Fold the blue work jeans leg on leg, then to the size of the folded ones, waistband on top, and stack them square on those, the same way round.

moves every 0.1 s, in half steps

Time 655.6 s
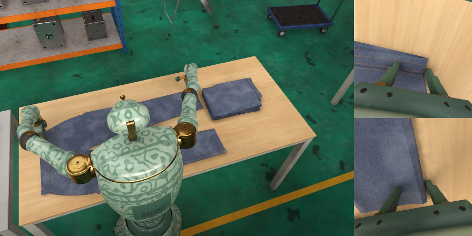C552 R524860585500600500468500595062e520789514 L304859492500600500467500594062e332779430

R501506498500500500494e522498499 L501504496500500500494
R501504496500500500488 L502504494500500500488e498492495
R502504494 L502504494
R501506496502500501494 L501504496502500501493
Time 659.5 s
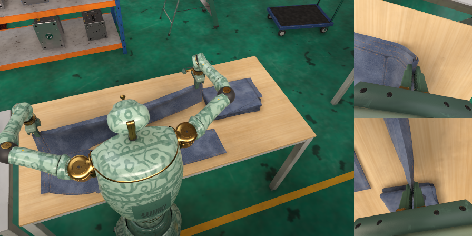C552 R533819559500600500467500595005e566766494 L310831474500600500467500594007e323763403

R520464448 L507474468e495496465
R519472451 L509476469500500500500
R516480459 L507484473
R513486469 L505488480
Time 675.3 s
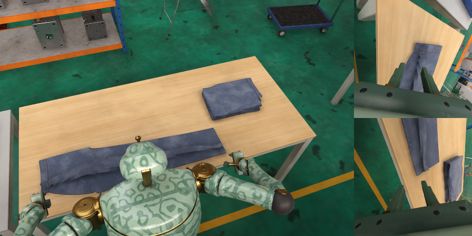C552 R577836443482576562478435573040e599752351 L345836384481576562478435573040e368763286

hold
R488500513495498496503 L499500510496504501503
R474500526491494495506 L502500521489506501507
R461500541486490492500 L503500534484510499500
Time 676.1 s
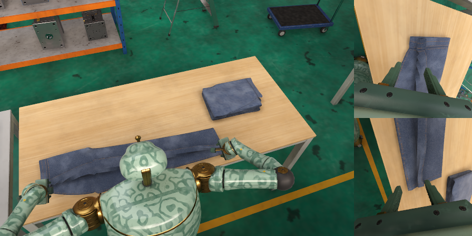C552 R563837457484588545463453580055e608758377 L346837396488587548489451587056e353764301

R444502549479486488505e508536617 L510502546479514502505
R444500544479488488500 L510502545477514502500
R443500540481488488505 L513502543477514500504
R444502534481486488500 L513500541477514500500
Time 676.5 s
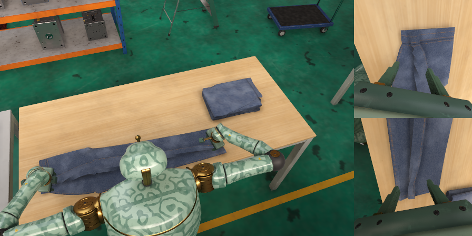C552 R549837468490596527449472582065e608767402 L349837407493595531501469595065e345771317

R446500530479486488504 L514500539477516502505
R447500526478486490500 L516502540479516502500
R448502521480486490504 L516502540479516500504
R448500516486480490500 L518500538485520500500
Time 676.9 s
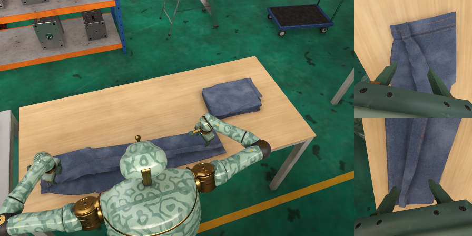C552 R537838473496599510438489578073e600779423 L352838416496599516514485598074e340779334

R446498516493474494504 L520498539491524502504
R446500516497472497500 L520500539493526502500
R446502514499470498504 L521502542496526501504e501508554
R444504513501468498500 L523504542496526501500e502506551
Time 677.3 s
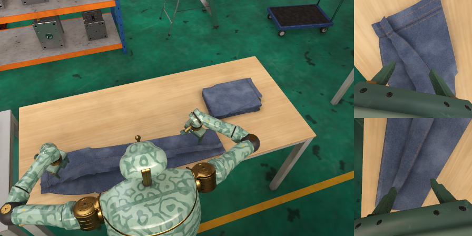C552 R525838476497600507422493562081e591784435 L357838425497599512534490594082e340782347

R444504513499468498504e459506542 L524502540498528501503e505512549
R442502513499468498500 L526504539498528501500
R443502511501470498504 L526504539496528501504
R443506509499470498500 L526504539496528501500
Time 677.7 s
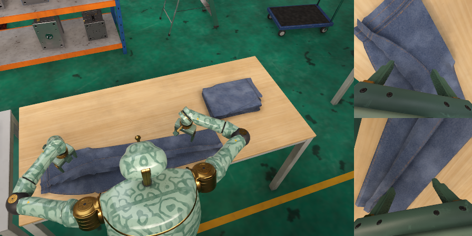C552 R512839479497600505409495542089e581786444 L363839434499600509553493584089e341785358

R441506508498468499504 L528506539498526501504
R440506506498468499500 L530506540498526501500
R441504504501470498504 L533506539498528501504
R439506501501470498500 L533506537496528501500
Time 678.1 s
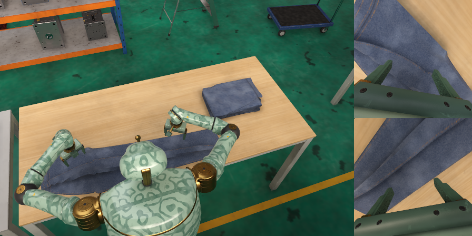C552 R499840480498600504402497519097e570787452 L369841443500600506570496571097e345788369

R440508499499468498503 L533506537496526501504
R440506499498468499500 L535508537498526499500
R439508495498470499504 L536510535498528499504
R440508491501470498500 L538508536496528501500
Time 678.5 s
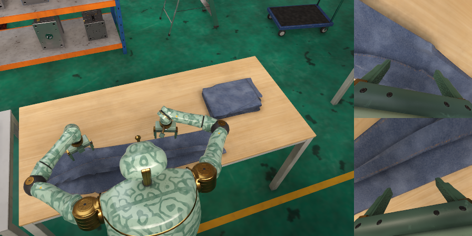C552 R487842480498600502400499497104e557787457 L376842450501600504582497557105e350790380

R441508489501468498504 L538508534496526501503
R443508488498470499500 L539508532498526501500
R446508486498472499500 L537508529498524501500
R456506487501478498500 L531506523498520501500
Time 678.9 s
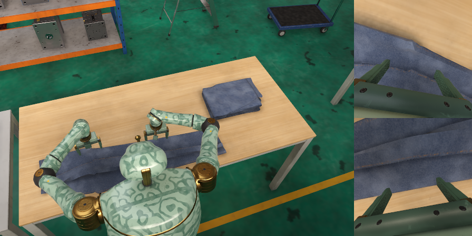C552 R473845477500600500404500472108e545787461 L385845458500600500593500538108e356792390

R468504489501484498500e468508503 L522504517500514500500
R483500493500492500500e483508501 L512502510500508500500
R495500496
hold
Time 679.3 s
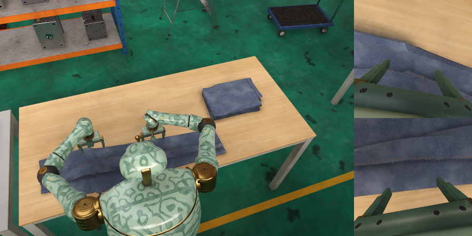C552 R470845476500600500406501467108e541788461 L387845460500600500594500533108e359793393

hold
L501498498
L501498498
R502498499
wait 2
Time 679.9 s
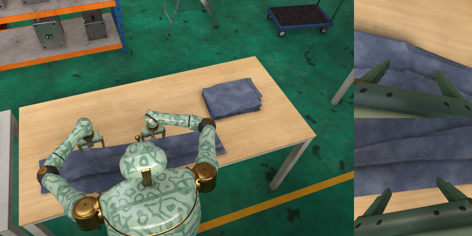C552 R470845476500600501405500467108e541788461 L387845460500600500594500533108e359793393

hold
R501512496 L501512498
R502524494 L501524496
R501528496 L502528494
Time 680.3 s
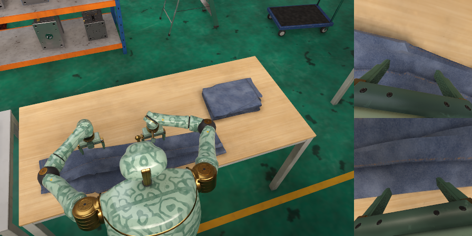C552 R470848475500600501405501467108e541789461 L388848460500600500594500533108e359794393

R501528496 L502528494
R502528494 L502528494
R502528494 L502528494
R504528495 L502526494
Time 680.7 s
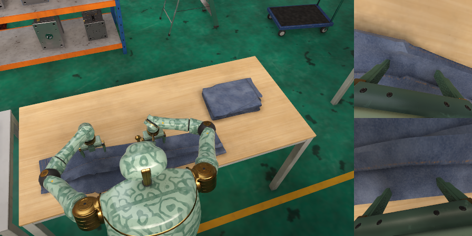C552 R470855474500600500405501467108e541793460 L388855459500600500594500533108e360797392

R504526495 L502526494
R501516496 L501514496
L501504498
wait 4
L501498498
hold
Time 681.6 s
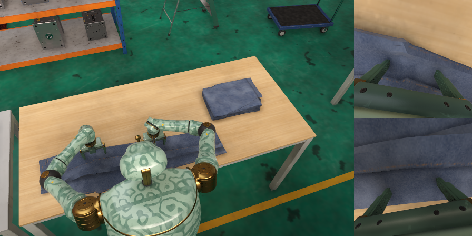C552 R471858474500600501405500467108e541795460 L388858458500600500594500533108e360799391

L501498498
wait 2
R502500492 L502498492
R506500487 L506498485
R507502481 L509500476
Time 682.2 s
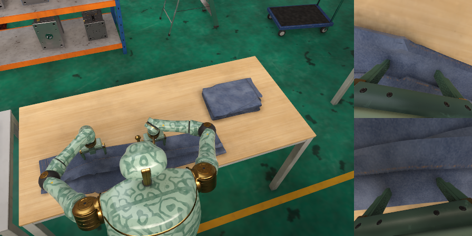C552 R471858473500600501406500467108e542795459 L389858457500600500594500533108e359799390

R509502476 L511500470
R510500472 L512498466
R511500468 L515498463
R511500468 L514500460500500500500
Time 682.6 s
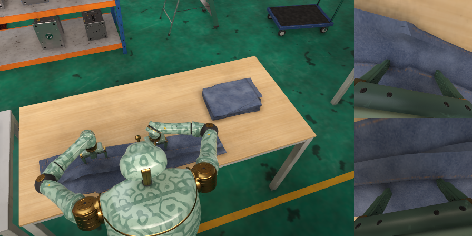C552 R473858467500600501405500467108e545796459 L391858449500600500594500533108e356799385

R511500468 L514500458
R512500466e512510493 L517498457
R512500466 L517498457
R512500466 L517500457
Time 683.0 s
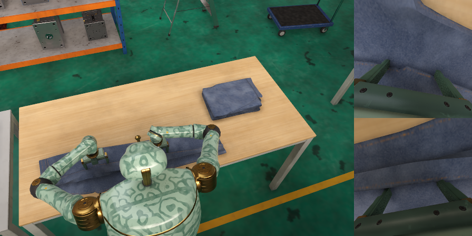C552 R476858460500600501405500467108e548797458 L395857440500600500594500533108e353799380

R511500468 L514500458
R508500473 L512500464
R506500479 L510500474
R503498488 L506498485
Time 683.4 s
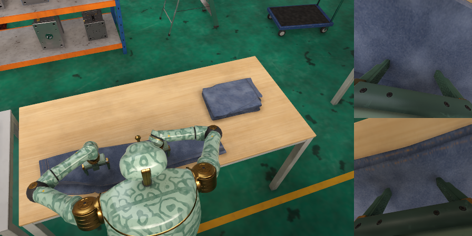C552 R478858454500600501405500468108e550798457 L397858432500600500594500533108e350798376

hold
R501500498
L500500500
hold
hold
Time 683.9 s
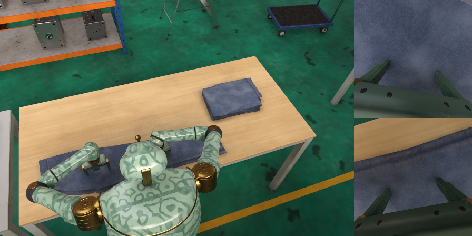C552 R478858453500600501405500467108e550798457 L397858432500600500594500533108e350798376

R518486509 L479488500
R539474517 L460476501
R546472520 L452474499
R550478521 L451482498
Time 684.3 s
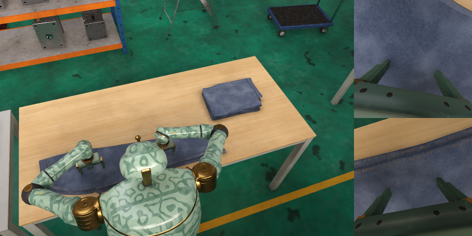C552 R486854457500600501405500467108e557794456 L389853432500600500594500533108e348795373

R555488526 L446490499
R563494528 L444494499
R570496531e560490472 L441496496e489500472
R576496532 L437496496
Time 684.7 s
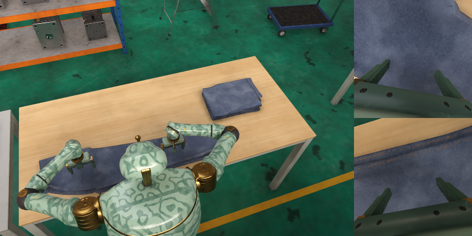C552 R500852464500600500406500467108e570790451 L376852432501600500594499533108e345794366

R580498533 L435496496
R583498536 L435498496
R584498534 L435498494
R582498534 L437496494
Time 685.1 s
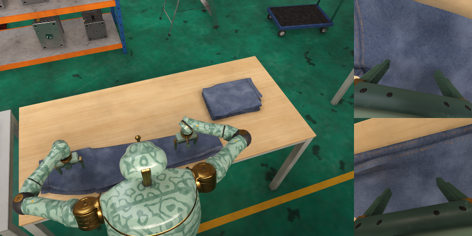C552 R518852472500600500405500467108e582787443 L362852431501600500594499533108e343792361

R579498531 L440498493
R575498528 L444498492
R568498526 L451498490
R558500521 L458500488
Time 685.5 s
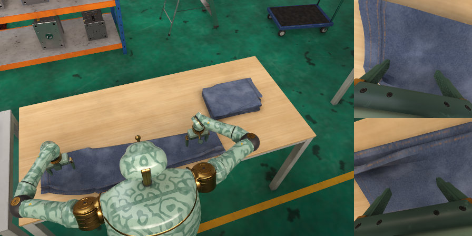C552 R532852478500600500405500467108e591783436 L351852430501600500594499533108e342791357

R551504519 L462504487499500502500
R547510516501498498500e511472491 L465508486
R544516513e507458496 L468514487
R540518512500500500500e502460501 L472518488
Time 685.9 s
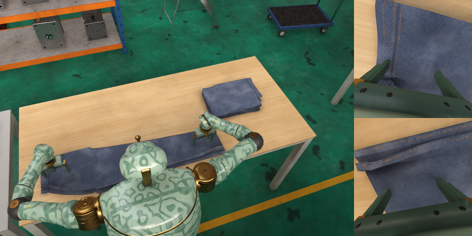C552 R543854481500600500406500466108e593778433 L343854427500600500594500533108e342791354

R531520507e499470502 L479518488
R523516500e500484500 L486514490
R515510490e506492493 L496508484
R510506480 L506504479
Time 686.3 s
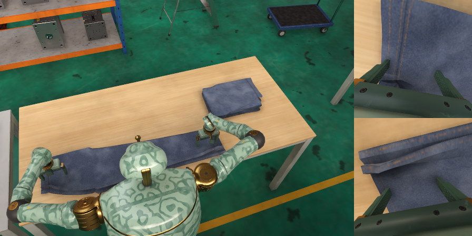C552 R548858482500600500406500467108e594773433 L340857424500600500594500533108e342791352

R510502472 L510502472
R512502466 L511500468
R512502466 L512500466
R509500467 L511500468
